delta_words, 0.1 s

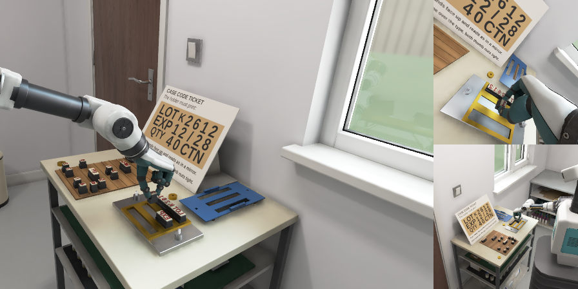R -121 378 673, 0 100 0, 75 0 66, 5, tips 15 32 124, 16 59 125, 7 45 63, -10 43 56, -22 42 50. Base. Camera 458, 4 33 94, 99 -11 0

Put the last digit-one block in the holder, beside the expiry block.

R right 13 down 17 near 15 tipaway 0 close 5t501514495i502486495m500500500r500500500l501500500 B500500500
